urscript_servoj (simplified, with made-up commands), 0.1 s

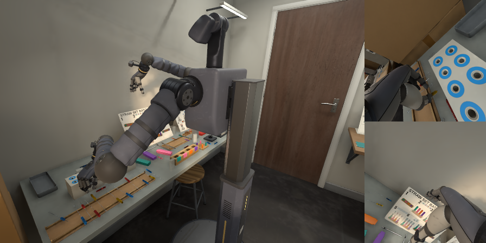R joints 96 10 -75 85 -121 96 -110, 586 38 438, 0 0 -100, 100 0 0, 96, tips 15 -12 123, 21 106 124, 4 106 125, -13 107 122, -28 104 102. L joints 7 53 -26 102 19 -105 112, 387 472 56, -11 -1 -99, 2 -100 0, 5, tips 15 -32 124, 16 -61 125, 6 -44 74, -10 -41 66, -21 -39 59. Torso joints 802. Base. Camera -343 685 603, 61 -73 -32, -76 -65 1
right: servoj([1.6793, 0.1696, -1.3040, 1.4876, -2.1144, 1.6719, -1.9245])
right: rq_move(0)
right: set_thumb([0.015, -0.012, 0.123])
right: set_index([0.021, 0.106, 0.124])
right: set_middle([0.004, 0.106, 0.125])
right: set_ring([-0.013, 0.107, 0.122])
right: set_little([-0.028, 0.104, 0.102])
left: servoj([0.1144, 0.9251, -0.4469, 1.7774, 0.3368, -1.8254, 1.9517])
left: rq_move(241)
left: set_thumb([0.015, -0.032, 0.124])
left: set_index([0.016, -0.061, 0.125])
left: set_middle([0.006, -0.044, 0.074])
left: set_ring([-0.010, -0.041, 0.066])
left: set_little([-0.021, -0.039, 0.059])
set_torso([0.802])
set_base([0.000, 0.000, 0.0000])

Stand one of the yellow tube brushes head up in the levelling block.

right: servoj([1.6793, 0.1702, -1.3039, 1.4884, -2.1142, 1.6721, -1.9242])
left: servoj([0.1079, 0.8915, -0.4698, 1.7186, 0.2992, -1.7720, 1.9585])
left: set_thumb([0.016, -0.032, 0.124])
left: set_index([0.015, -0.062, 0.126])
left: set_middle([0.006, -0.043, 0.074])
left: set_little([-0.021, -0.039, 0.060])
